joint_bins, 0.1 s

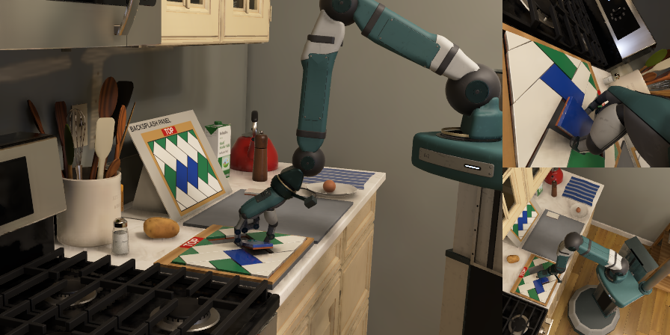R joints 38 53 124 -37 -24, 431 -289 40, -8 -24 -97, 94 -33 0, 32, tips 14 16 124, 15 81 125, 7 45 63. Torso joints 852. Base. Camera 1226 1063 540, -49 -85 -20, -87 49 3

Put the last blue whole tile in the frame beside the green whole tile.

128 128 128 128 128 89 128 126 128 128 131 128 128 128 128 128 128 128 128
